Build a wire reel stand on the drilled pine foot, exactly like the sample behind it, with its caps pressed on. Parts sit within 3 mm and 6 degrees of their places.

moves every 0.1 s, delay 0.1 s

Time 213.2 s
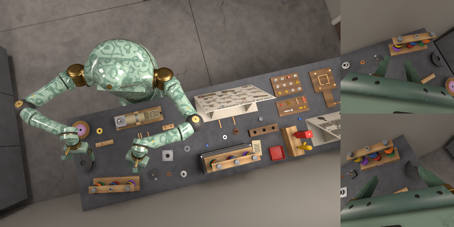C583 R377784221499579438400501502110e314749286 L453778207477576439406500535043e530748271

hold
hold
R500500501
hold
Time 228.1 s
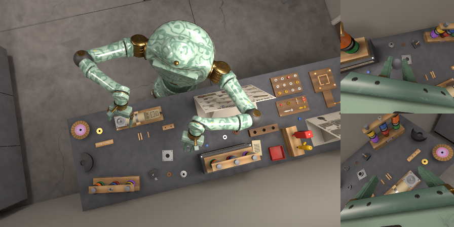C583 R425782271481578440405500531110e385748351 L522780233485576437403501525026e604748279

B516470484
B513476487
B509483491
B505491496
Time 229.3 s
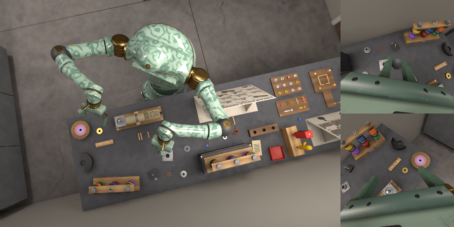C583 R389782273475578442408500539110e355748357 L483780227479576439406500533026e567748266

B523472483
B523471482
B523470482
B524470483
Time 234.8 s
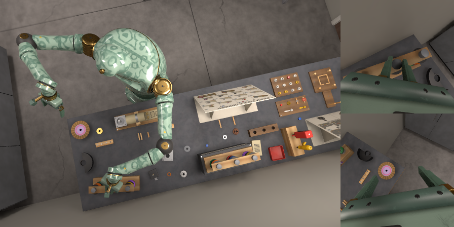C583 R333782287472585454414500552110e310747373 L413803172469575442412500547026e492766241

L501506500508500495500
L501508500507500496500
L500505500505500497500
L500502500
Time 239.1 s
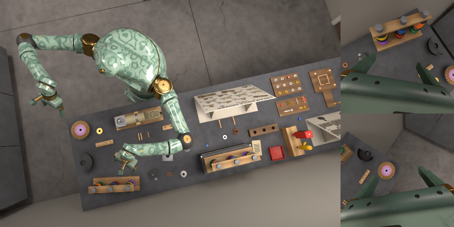C583 R333782287473585454414500552110e310747373 L437794211472584454414500551110e519760249

L518500528501502499500
L510500516
hold
hold
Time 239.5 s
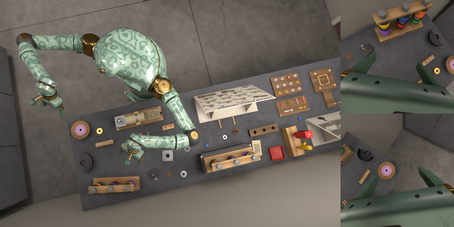C583 R333782287473585454414500552110e310747373 L443794221472585455415500552110e528760253

L500500501
hold
hold
hold
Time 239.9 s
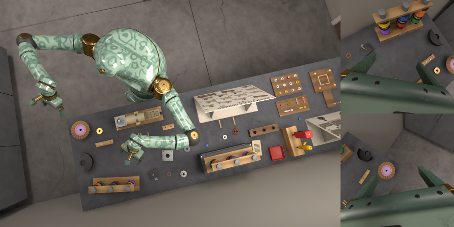C583 R333782287472585454414500552110e310747373 L443794221472585455415500552110e528760253

hold
hold
hold
hold
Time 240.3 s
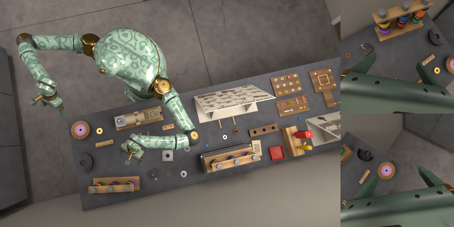C583 R333782287472585454414500552110e310747373 L443794221472585455415500552110e528760253

done
